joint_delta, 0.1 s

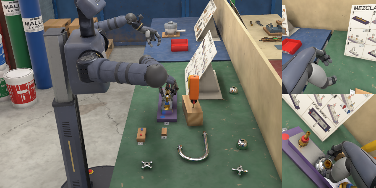R joints 94 34 -102 133 48 -82 96, 429 -59 67, 0 1 -100, 99 15 1, 30, tips 15 22 124, 24 67 125, 5 68 125, -10 43 56, -22 42 51. L joints 107 114 -93 123 87 -58 49, 403 458 174, 24 -43 -87, -88 -48 0, 38, tips 15 -21 124, 23 -74 125, 6 -73 126, -10 -41 66, -21 -39 60. Torso joints 656. Base. Camera 281 -1641 838, 1 90 -43, 100 -3 -6

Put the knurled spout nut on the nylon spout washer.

R494405515455568324738485t507541483i497479493m501481492r500500500l500500500 L501499502498502498499500t501500500i500500500r500500499l501500499 T499 B500500500
